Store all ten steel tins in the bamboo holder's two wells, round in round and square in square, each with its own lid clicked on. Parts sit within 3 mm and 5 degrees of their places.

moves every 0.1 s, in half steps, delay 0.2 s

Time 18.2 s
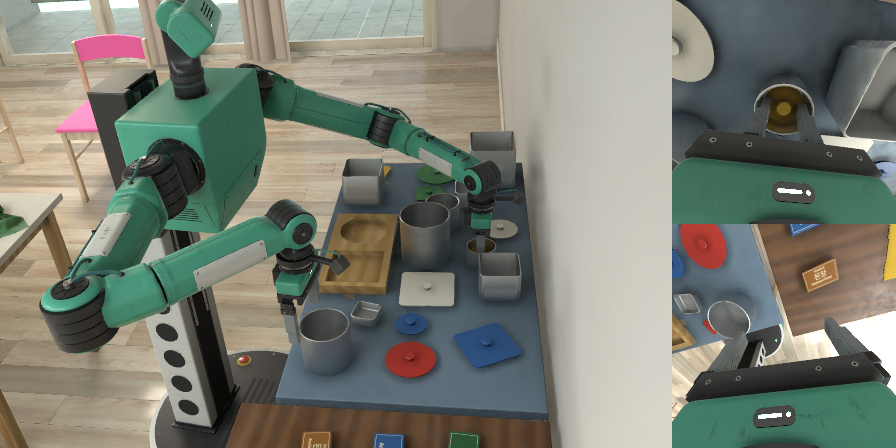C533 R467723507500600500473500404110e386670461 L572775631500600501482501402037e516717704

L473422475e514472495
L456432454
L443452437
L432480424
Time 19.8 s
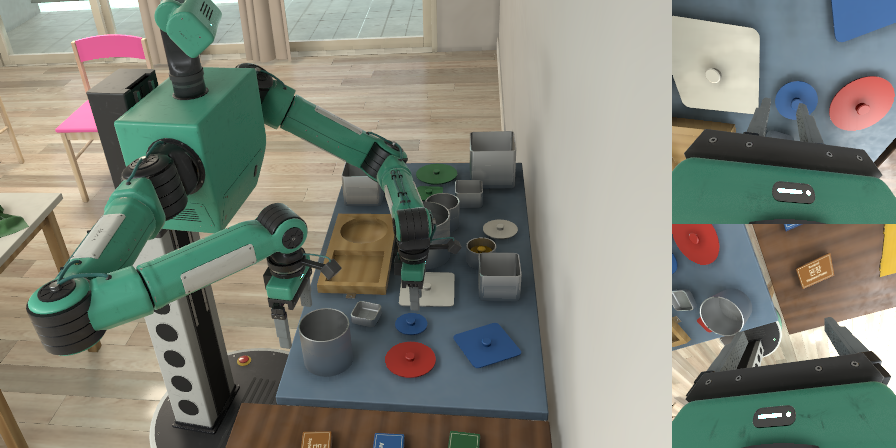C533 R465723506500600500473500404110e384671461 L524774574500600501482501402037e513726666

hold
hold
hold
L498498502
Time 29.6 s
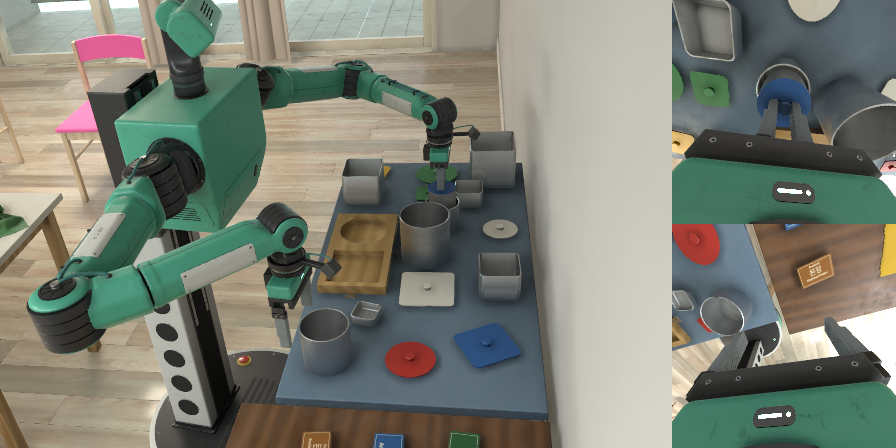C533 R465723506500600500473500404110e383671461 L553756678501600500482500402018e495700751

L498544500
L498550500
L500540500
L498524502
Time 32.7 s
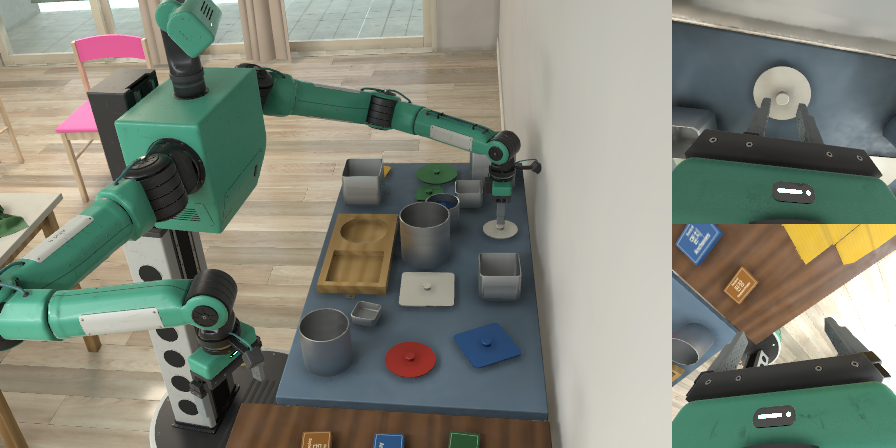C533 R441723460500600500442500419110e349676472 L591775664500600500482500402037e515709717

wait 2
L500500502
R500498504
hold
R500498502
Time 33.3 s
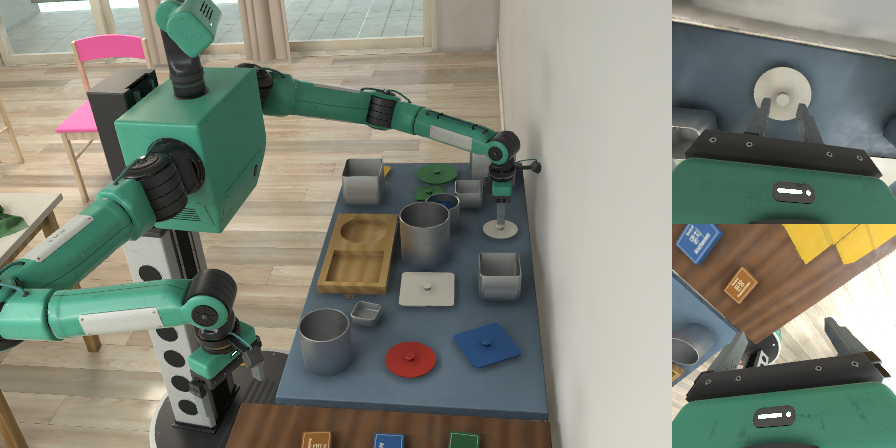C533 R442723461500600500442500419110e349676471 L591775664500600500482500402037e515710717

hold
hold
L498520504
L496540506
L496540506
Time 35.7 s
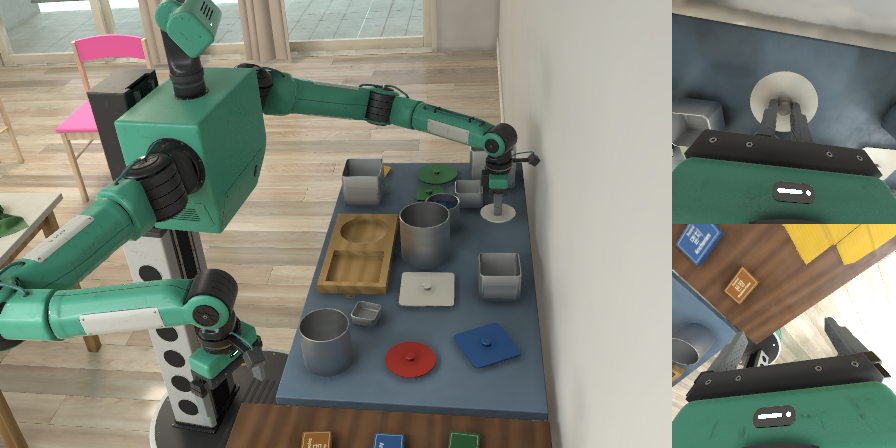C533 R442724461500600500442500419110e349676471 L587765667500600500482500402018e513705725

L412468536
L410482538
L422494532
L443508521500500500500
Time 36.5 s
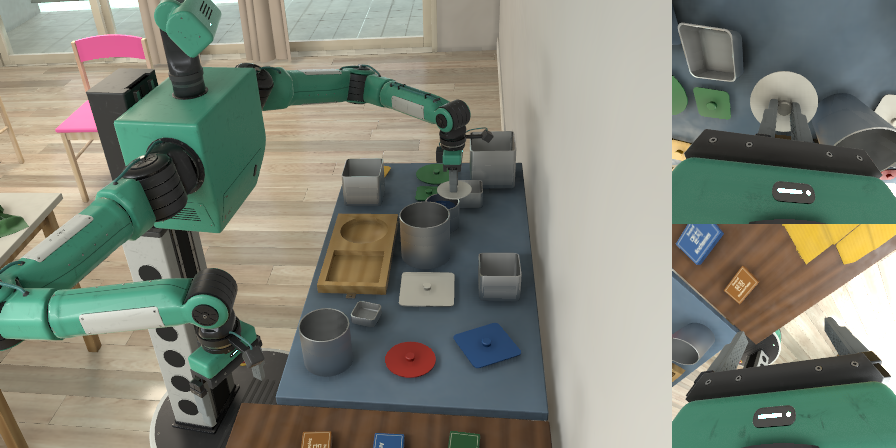C533 R442723461500600500442500419110e349676471 L561756677500600501482501402018e499701746

hold
L480500503
L464504506
L462514508
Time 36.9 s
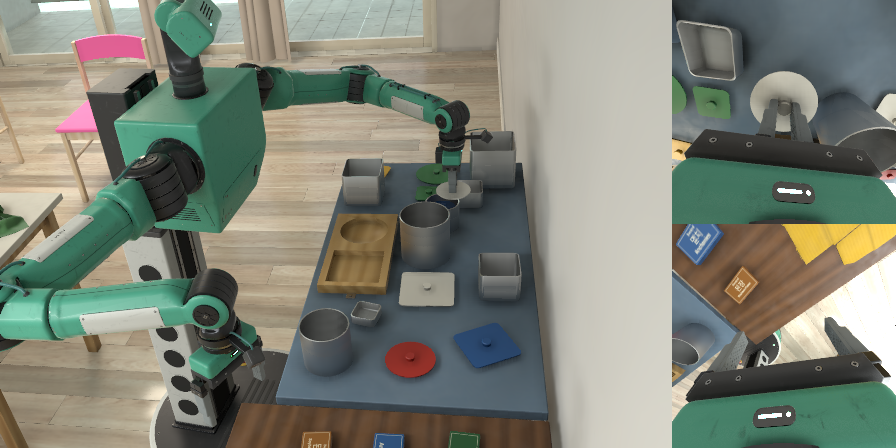C533 R442723461500600500442500419110e349676471 L559756677500600501482501402018e498701747

L470524506
L484526503
L494522502
L498518500
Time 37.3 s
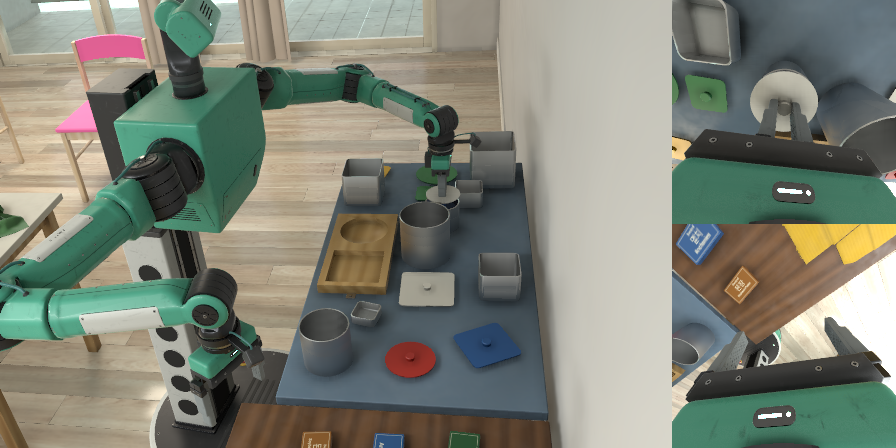C533 R442723461500600500442500419110e349676471 L553760678500600501482501402018e495702750

L498516500
L498514502
L498514502
hold
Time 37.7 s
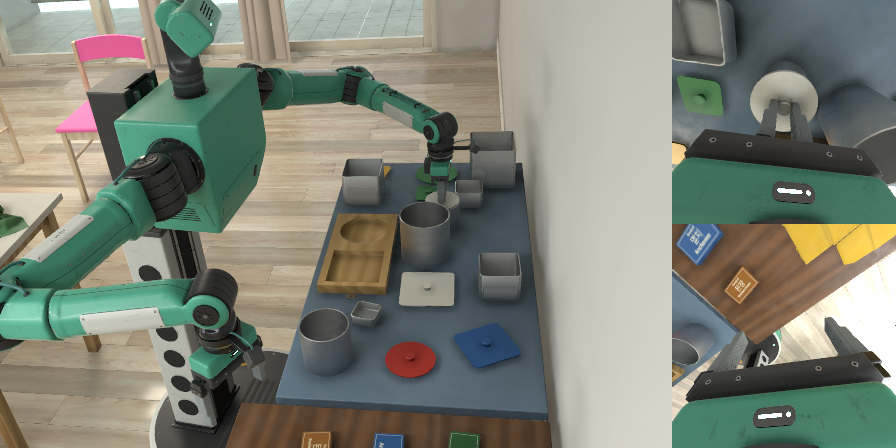C533 R442723461500600500442500419110e349676471 L553765678500600501482501402018e494703750

hold
hold
L498520502e502500498
L498530502
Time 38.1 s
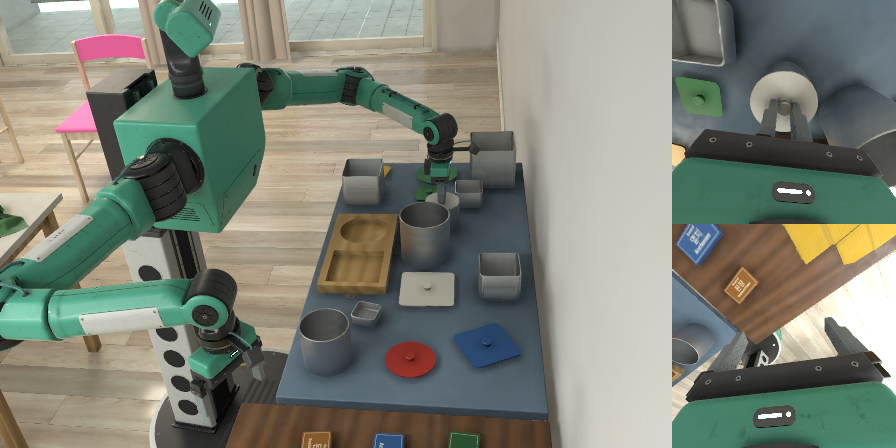C533 R442723461500600500442500419110e349676471 L553765678500600500482501402018e494703750

L498536502
L498544502
R504496504500500500500
hold
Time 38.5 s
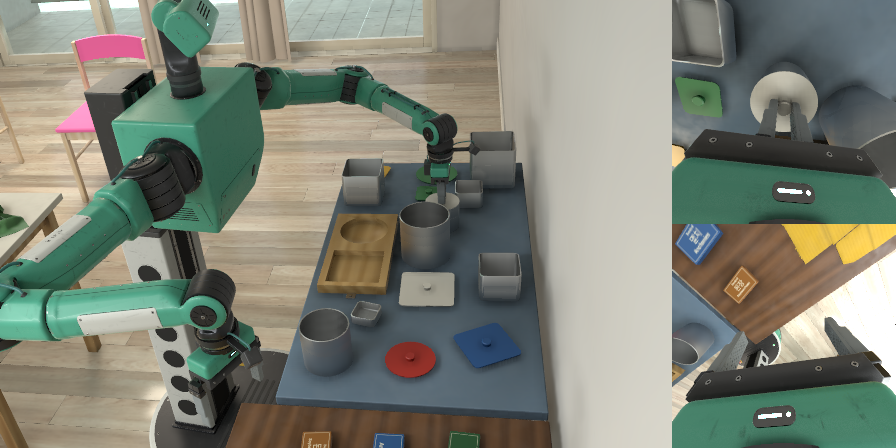C533 R441724460500600500442500419110e350676471 L553765678501600501482501402018e495703750

hold
hold
L498522502
L498496502
L496452500
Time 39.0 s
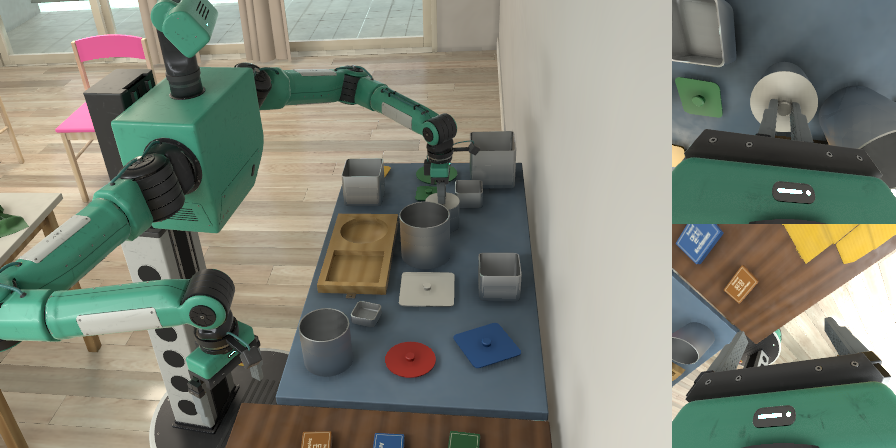C533 R441723461500600500442501419110e349676471 L553765678501600501482501402018e495703750

L494406498
L490380494
L489380489
L489384485
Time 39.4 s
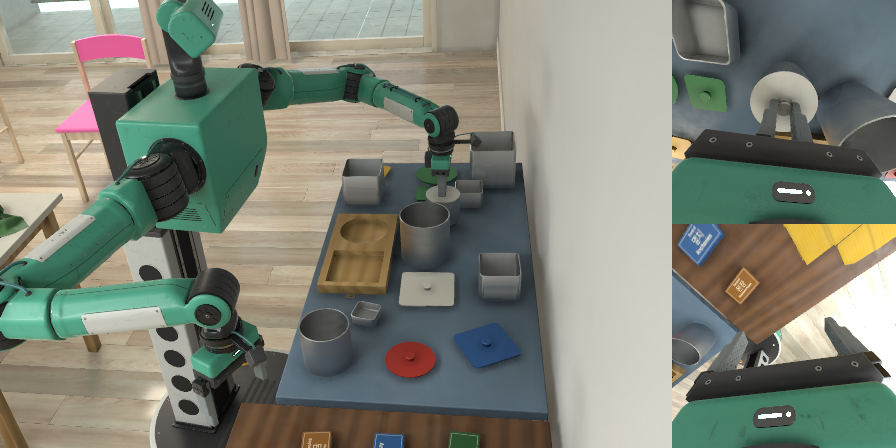C533 R442723461500600500442500419110e349676471 L553753678500600501482501402018e496698751

L487392477e523468489
L480406469
L474422461
L468450450e529480473
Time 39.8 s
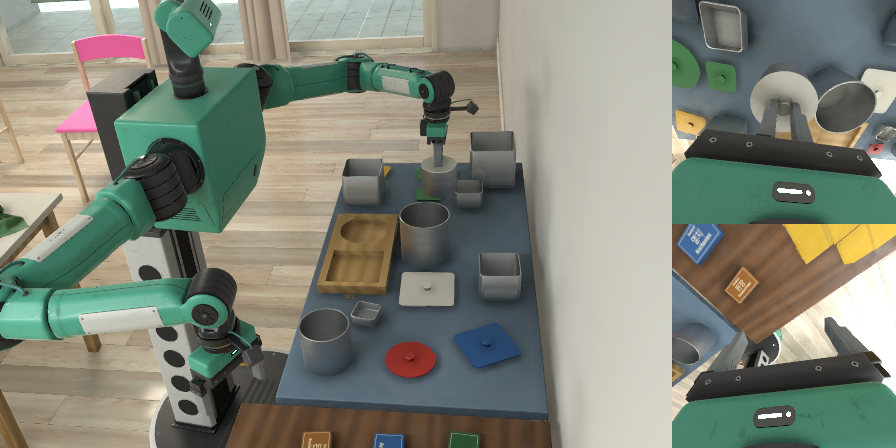C533 R442723461500600500442500419110e349676471 L550728673500600500482500402018e500692748

L461474442e529478471
L453492430e532482468
L444504413e540486452
L441508407e543500442
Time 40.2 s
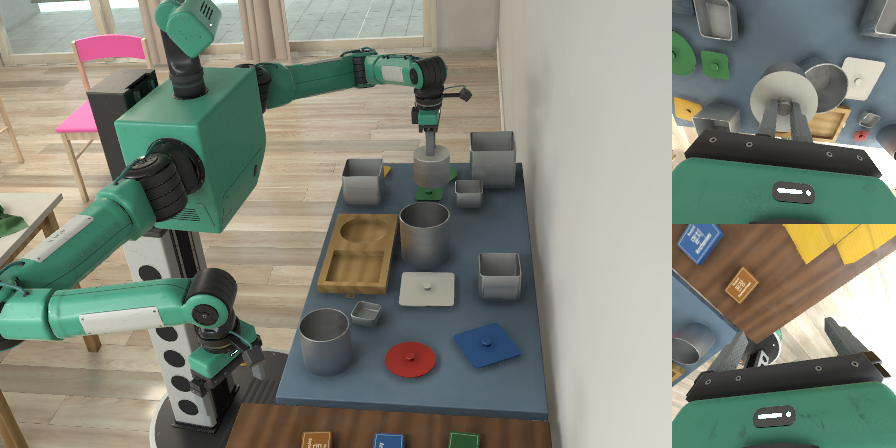C533 R442723461500600500442500419110e349676471 L543719661500600501482501402018e507687742

L441508407e543498436
L440508409e544488430
L440508409e544492418
L441508407e540508412
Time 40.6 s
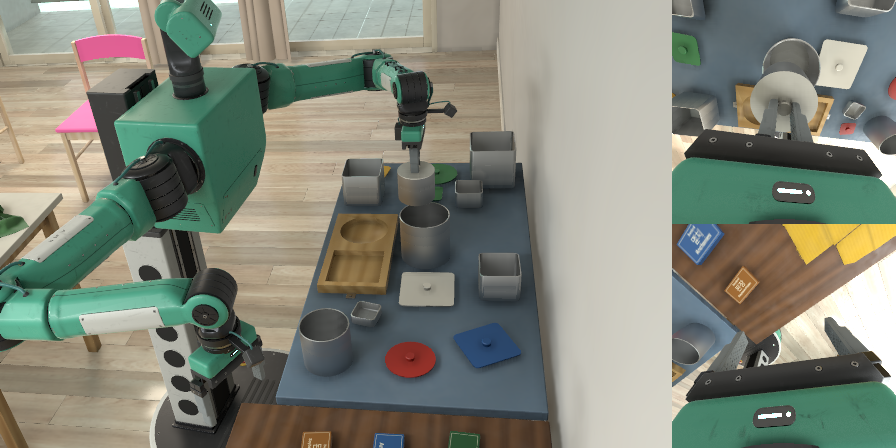C533 R442723461500600500442500419110e349676471 L531722641500600501482501402018e516686728

L441506407e539492410
L440506409e535478408
L440508409e529490401
L440508409e523502397
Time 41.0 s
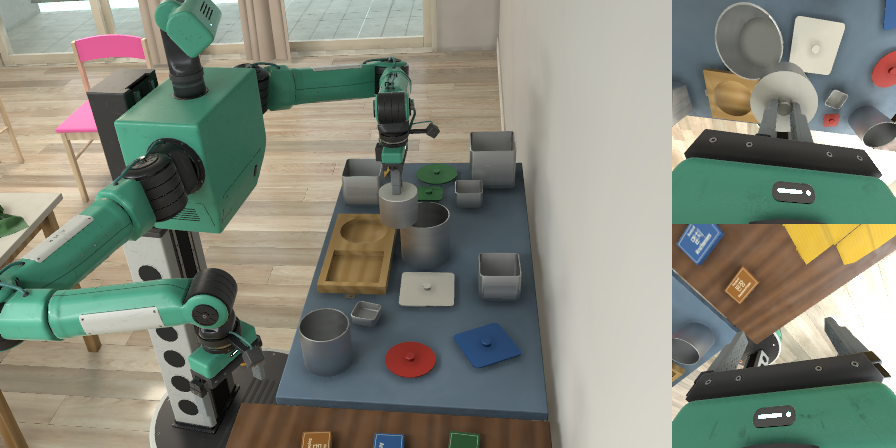C533 R442723461500600500442500419110e349677471 L518724620501600501482501402018e525684708

L442508409
L443506407
L441506407
L440506409
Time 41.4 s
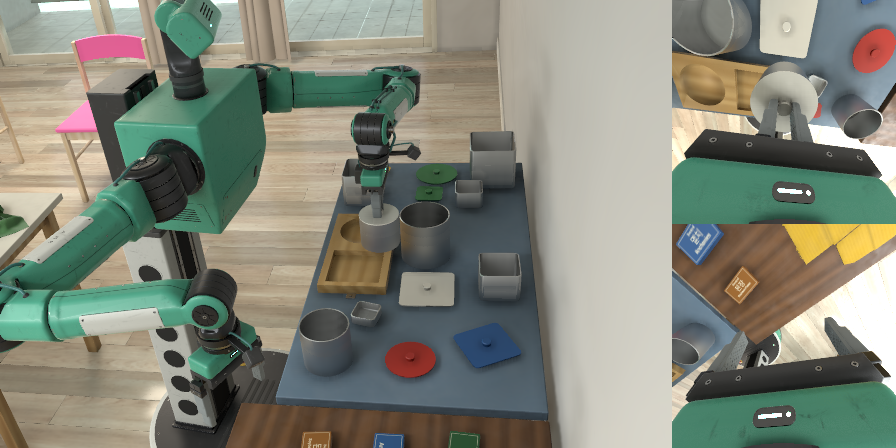C533 R442723461500600500442500419110e349677471 L505726599500600501482501402018e528685684

L440506409
L441506407
L441508407
L442508411
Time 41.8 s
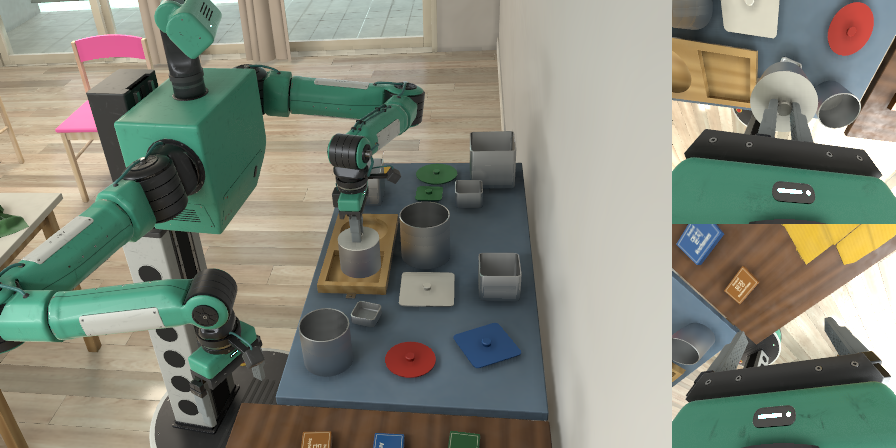C533 R442723461500600500442500419110e349677471 L492728578501600501482501402018e526686660

L444506415e467496404
L455504432
L470502454
L487500481
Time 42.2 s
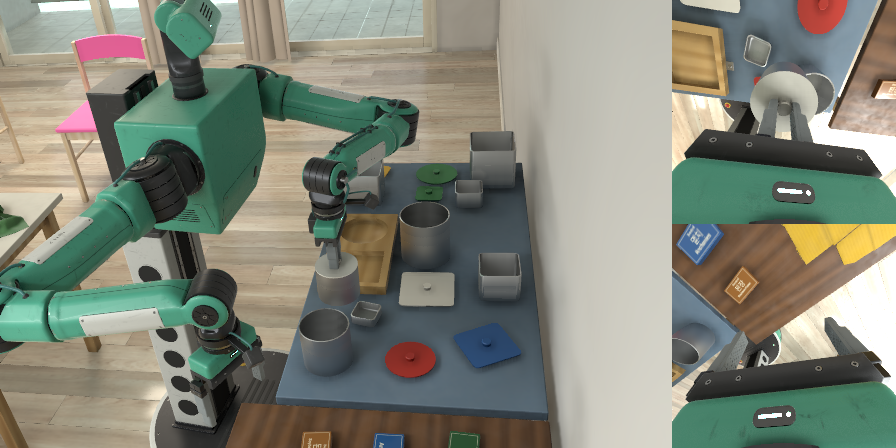C533 R442723460500600500442500419110e349676471 L480730558501600501482501402018e519686639

L496496498
hold
hold
L498498500
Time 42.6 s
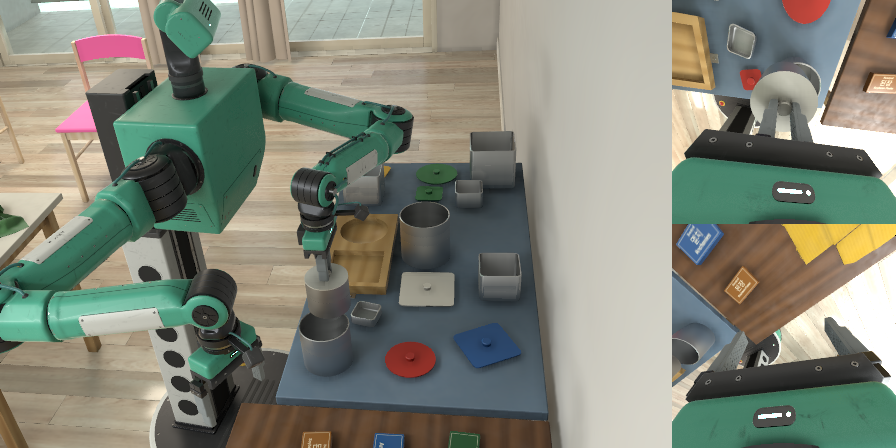C533 R442723461500600500442500419110e349676471 L478731554501600501482501402018e518687637

L491502486
L483508473
L481518471
L483526477
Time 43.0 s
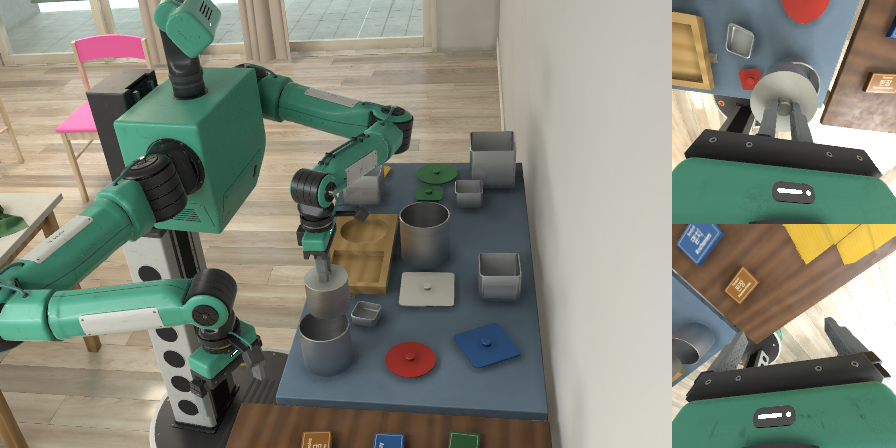C533 R442723461500600500442500419110e349676471 L477732551501600501482501402018e516687633

L489530487
L496532498
L500532504
L500530504
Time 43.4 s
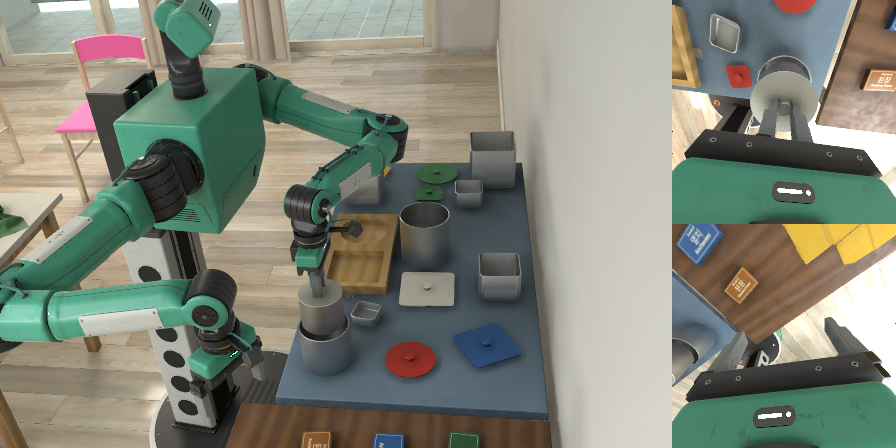C533 R442723461500600500442500419110e349676471 L474739547501600501482501402018e514691630

L498532502
L498534502
L498544502
L500554502e494522500
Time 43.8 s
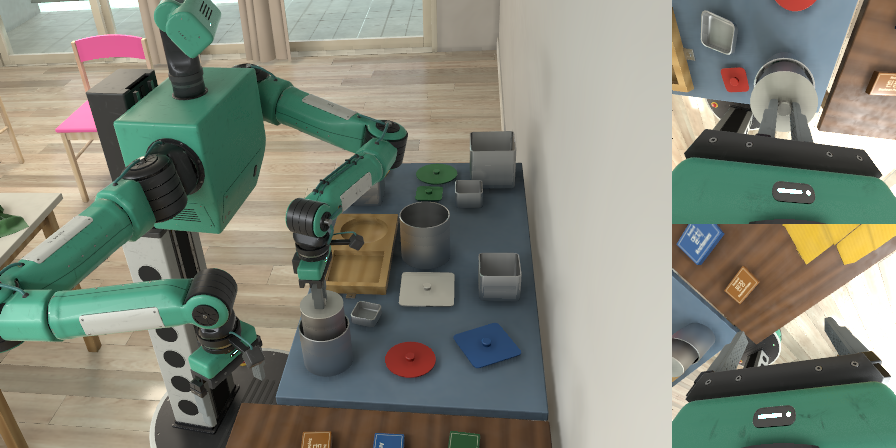C533 R442723461500600500442500419110e349676471 L474747547501600501482501402018e513695631

L498558502
L500554502
L498538504
L498520504
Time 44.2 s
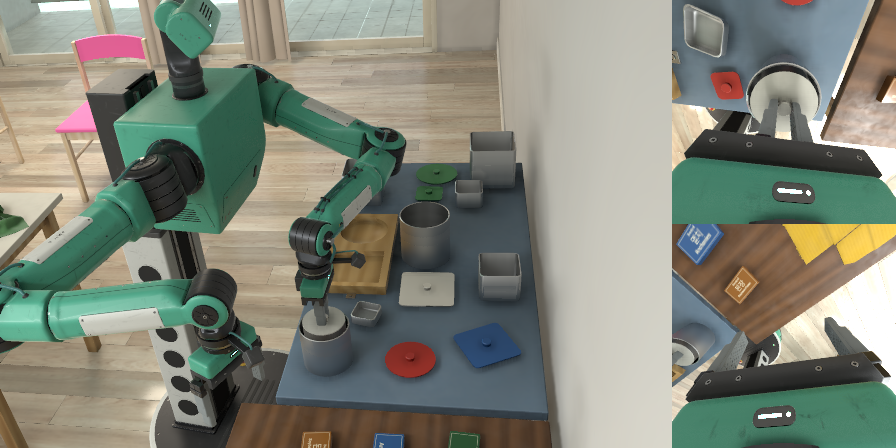C533 R442723461500600500442500419110e349676471 L474759547501600501482501402018e512701631

L498508502
hold
hold
hold
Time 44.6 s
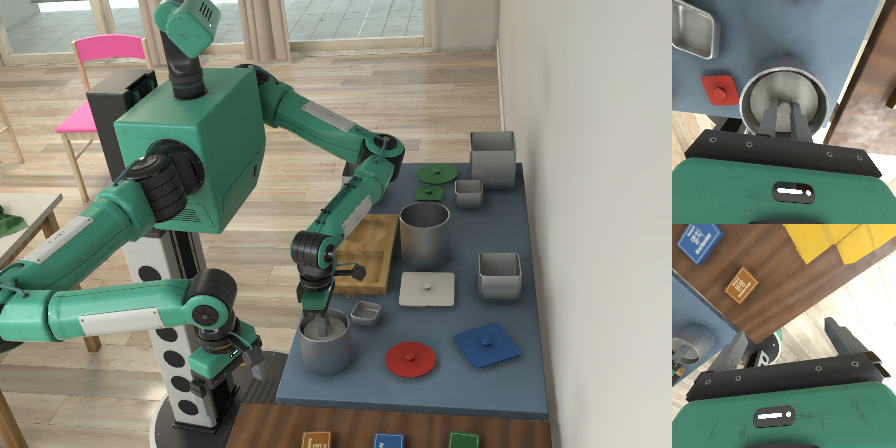C533 R442723461500600500442500419110e349676471 L474764547501600501482501402018e511703631

hold
hold
L498494504
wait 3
L500498502500500500519
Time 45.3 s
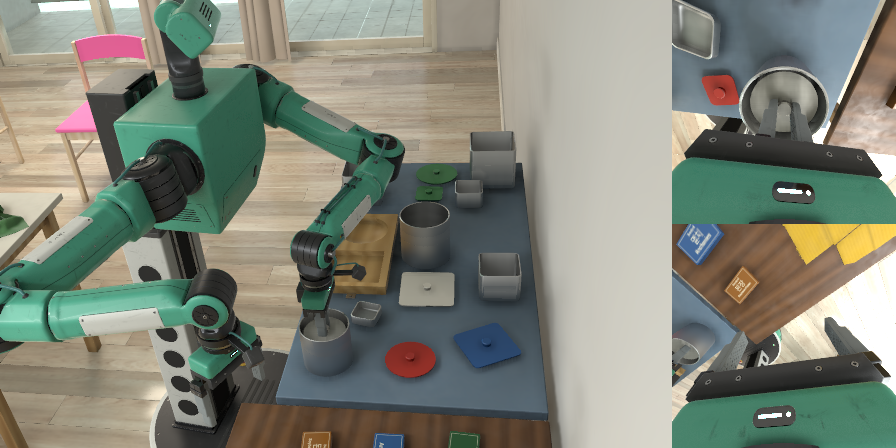C533 R442723461500600500442500419110e349676471 L474764547501600501482501402018e511703632

hold
hold
hold
L498486502
L498464502
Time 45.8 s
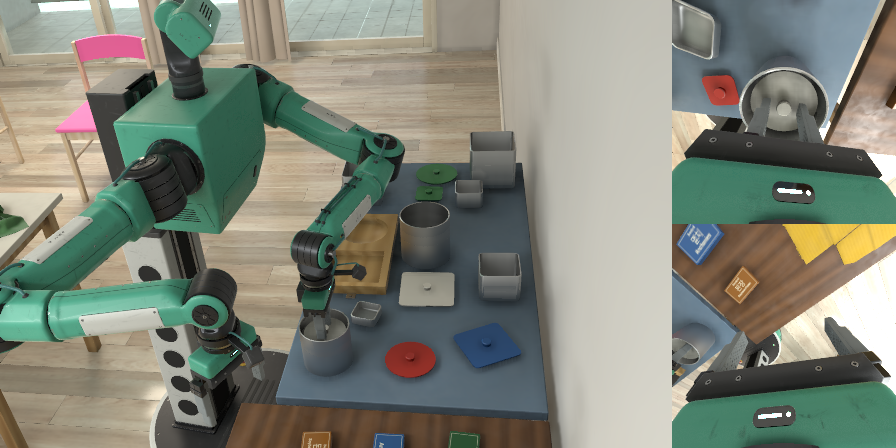C533 R442723461500600500442500419110e349676471 L474763547501600501482501402037e511703632

L497452512498508498500
L497452526500520498500
L496462536500530500500e519472519
L496476542500536502500
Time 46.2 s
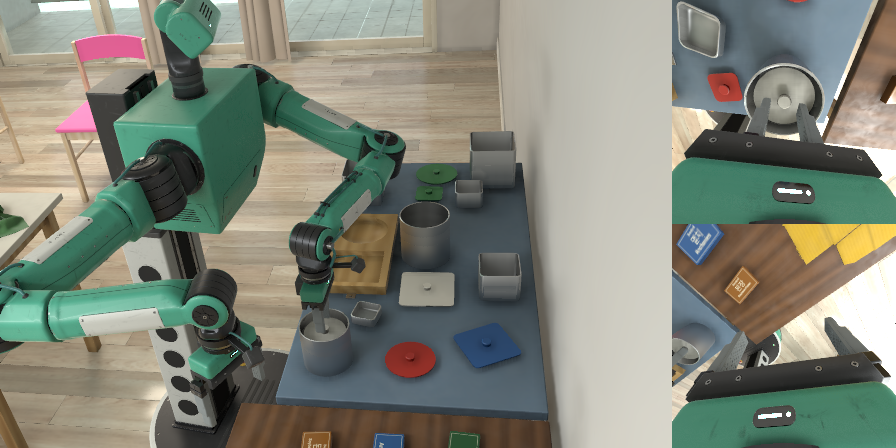C533 R442723461500600500442500419110e349676471 L474756548502600500478501403037e513698633

L498488544500538500500
L496496542500538500500
L496498542500538500500
L496500544500538500500
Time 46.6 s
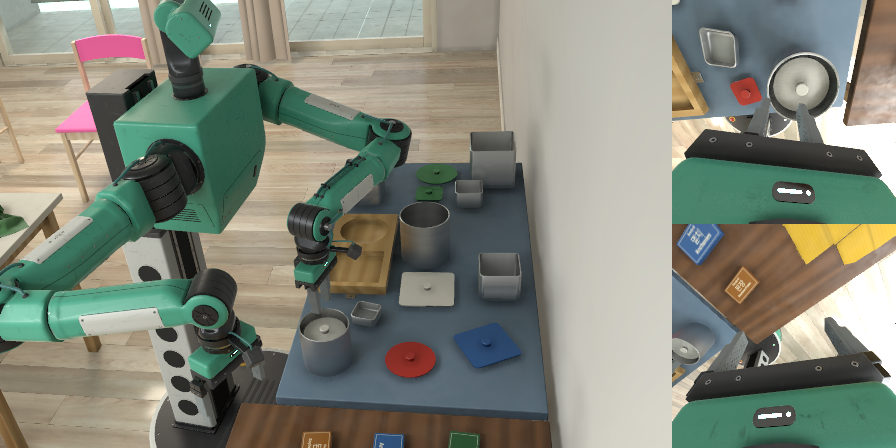C533 R442723461500600500442500419110e349676471 L473752557501600500453500412037e518695639

L496502544500538500500
L496502544502538500500
L496504542502538500500
L496510542500538500500
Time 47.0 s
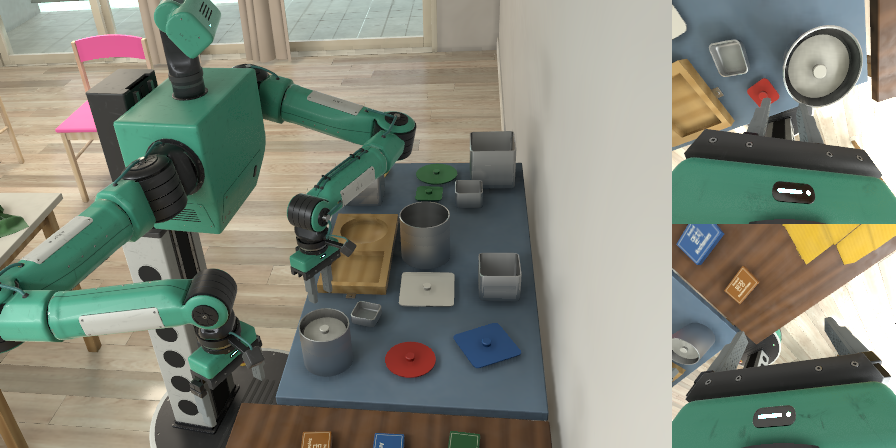C533 R442723461500600500442500419110e349676471 L473752566501600499429500429037e521694646

L494518542500538500500
L494528542500538500500e509502528
L496550536500532500500e505512524
L499576526500522502500
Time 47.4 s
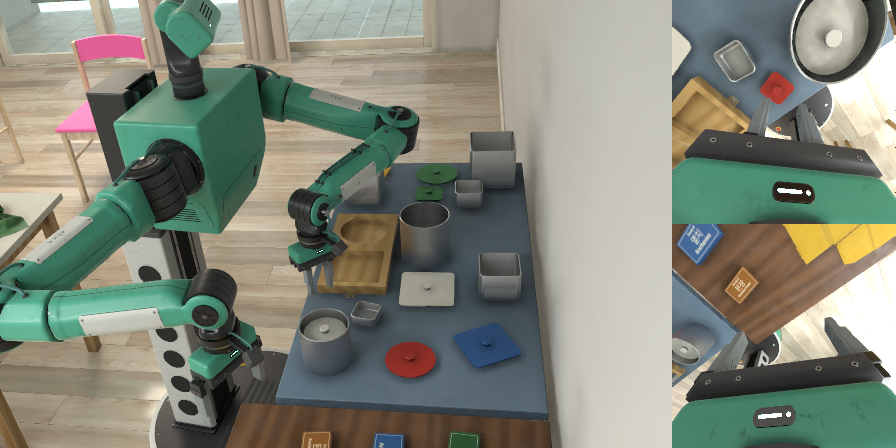C533 R442723461500600500442500419110e349676471 L472756574501600499412500453037e523694653

L497582516502512502500
L498566506
L498540502
R498498502 L500518502
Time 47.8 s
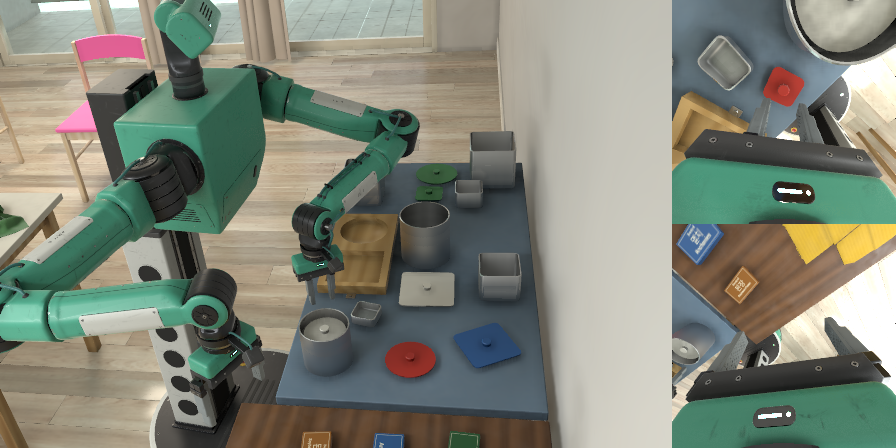C533 R442723461500600500442500419110e349677471 L471771579500600500406500467037e522702656

L500502502
hold
hold
L500518500
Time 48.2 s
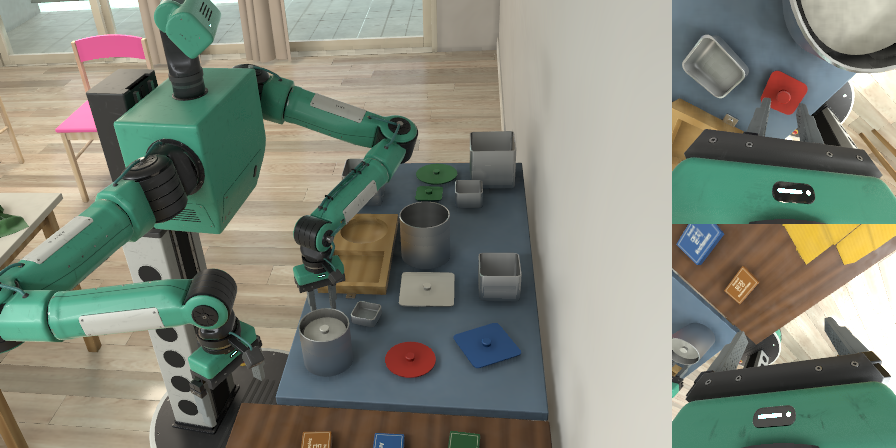C533 R442723461500600500442500419110e349677471 L471775579500600500406500466037e521703656

L502536498
L502536500
L502526502498500498500
L500512502
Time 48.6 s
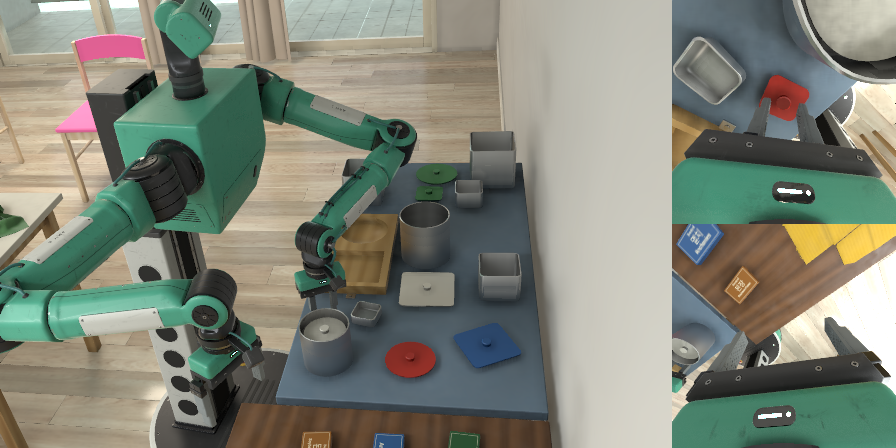C533 R442723461500600500442500419110e349677471 L472781579500600500406500466037e520707656

L498502502
hold
hold
L500498502500500500463
hold
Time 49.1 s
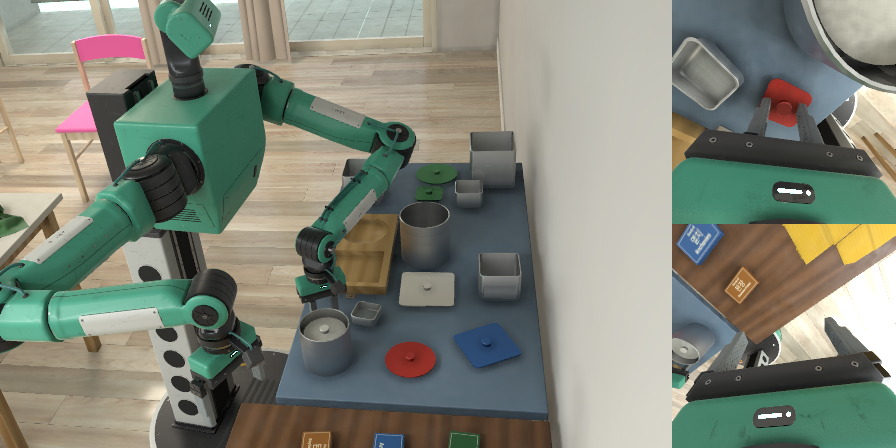C533 R442723461500600500442500419110e349677471 L472783579501600499406500466037e520708656

hold
hold
L498496502
L500480502
L504460500500502500500e510472499
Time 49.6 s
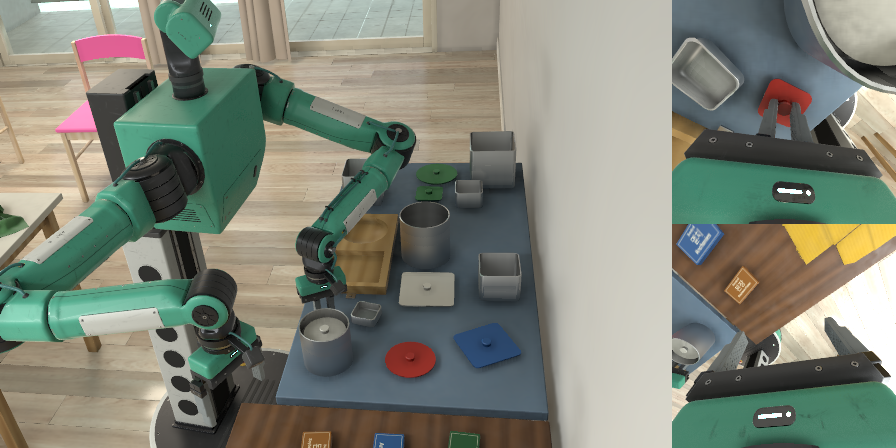C533 R442723461500600500442500419110e349677471 L472783579501600500406500466018e520707656

L518440499500510500500e516454501
L534432494500520500500
L551450491500528500500
L561474489500532500500
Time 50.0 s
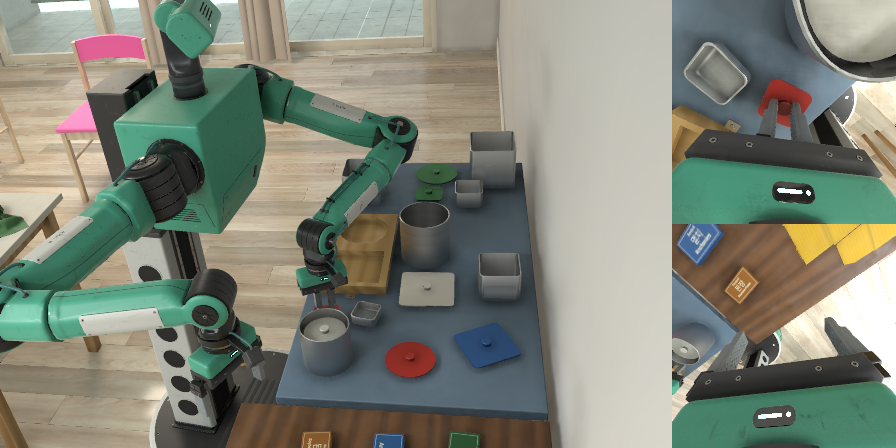C533 R442723461500600500442500419110e349677471 L475773578500600499404500471018e523699657

L563492487500534500500
L561498487498534498500
L553502489498530498500
L542502492500524498500
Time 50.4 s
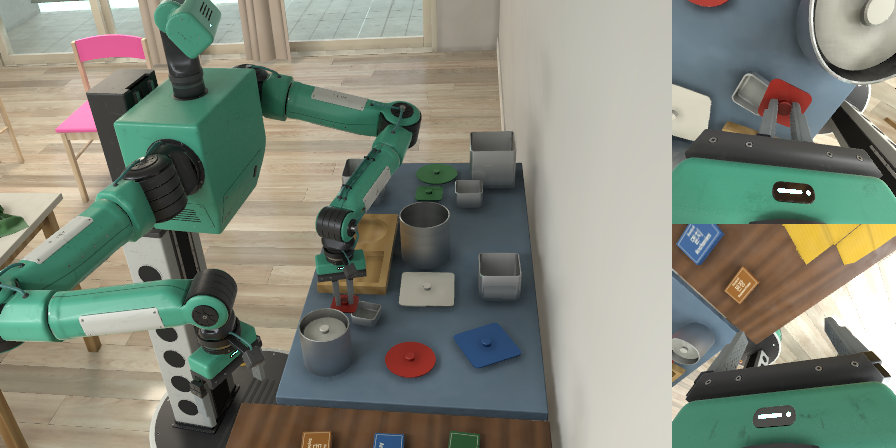C533 R442723461500600500442500419110e349677471 L488768575500600500400500496018e525694659

L522500497
L506498500498504500500
hold
L498498502500500500500
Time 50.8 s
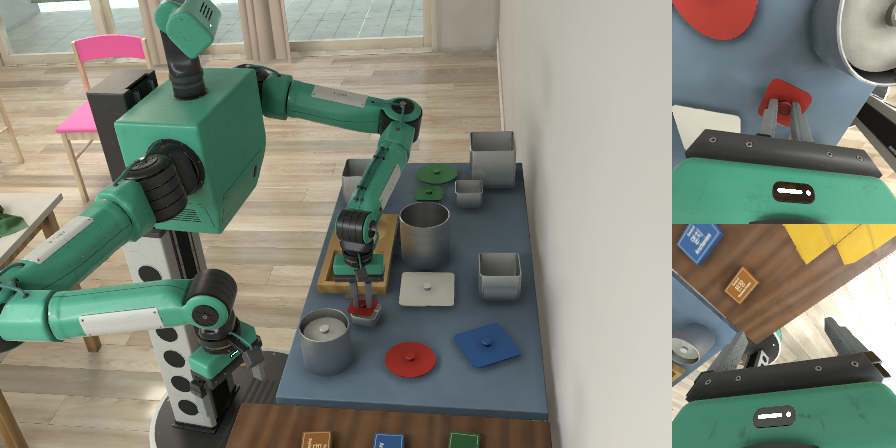C533 R442723461500600500442500419110e349677471 L496769573500600499400500510018e525693660

L498498506
L501500520
L504504536500498500500e507494528
L504514538
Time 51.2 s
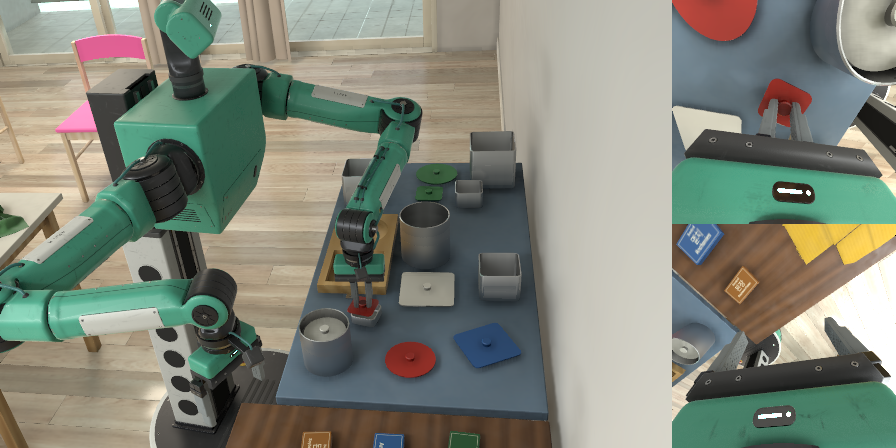C533 R442723460500600500442500419110e349677471 L496769574500600499401500510018e525693661

L502522530
L501524516
L500520506
L498518502
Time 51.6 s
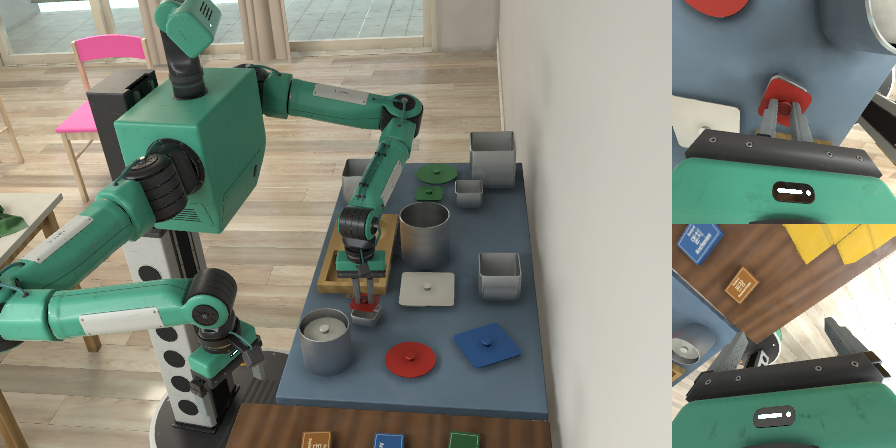C533 R442723461500600500442500419110e349676471 L497773581500600499400500509018e526694666

L498516502
L500514502
L500514502
hold
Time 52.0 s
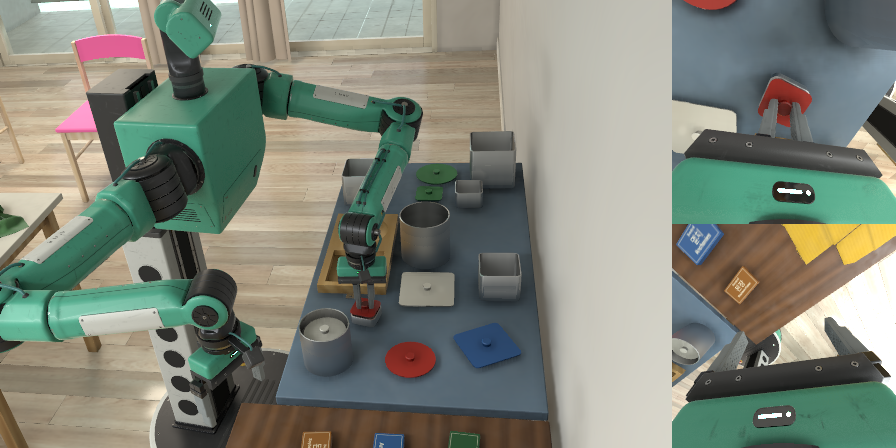C533 R442723461500600500442500419110e349676471 L497777581500600499400500509018e525696666

hold
hold
hold
L498518502
L498528502
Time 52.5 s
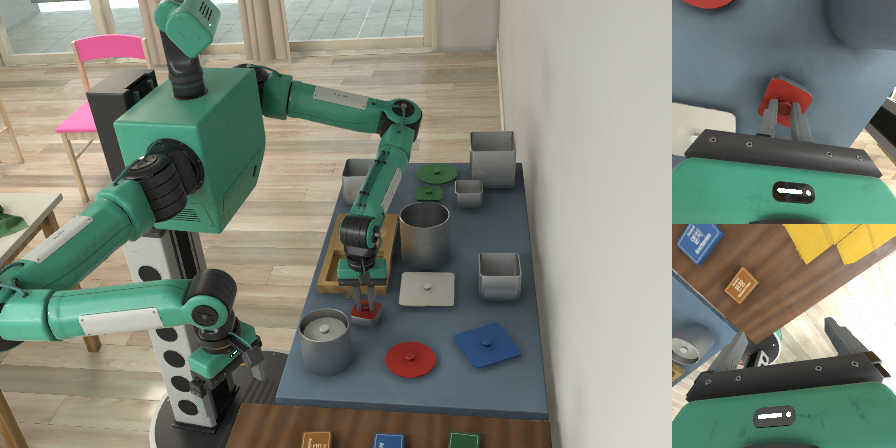C533 R442723461500600500442500419110e349676471 L497778581500600499400500509018e525697666

L498534502
L498540502
L498542502
hold
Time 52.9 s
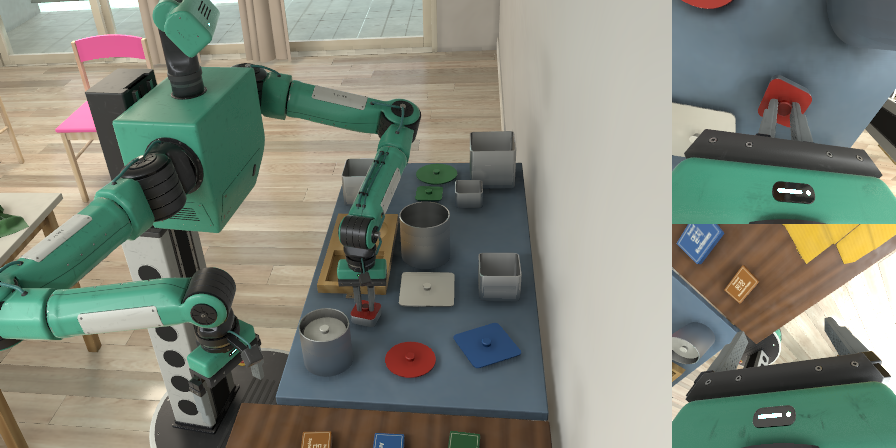C533 R441723461500600500442500419110e349676471 L497778581501600499400501509018e525697666

hold
hold
L500520504
L502492506
L505450514500498500500e509466512
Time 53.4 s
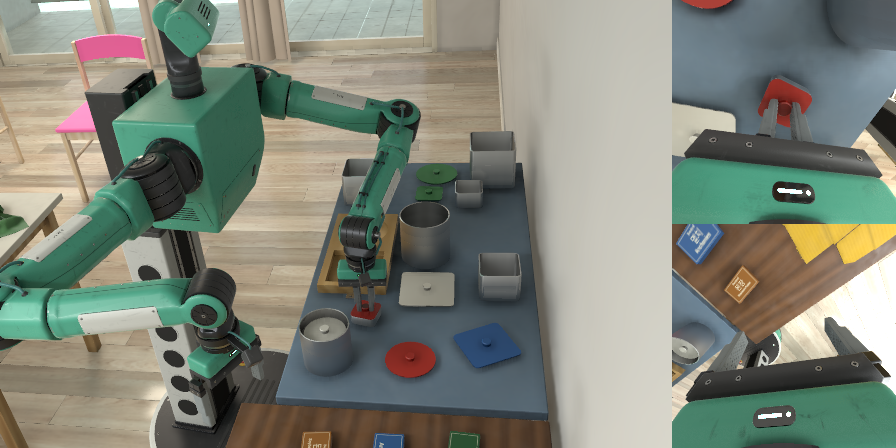C533 R441724461500600500442500419110e349676471 L497778581500600499400501509018e525697666

L511406527e517438529
L518392541500498500500e516432543
L527400551500498500500
L537414562500496500500
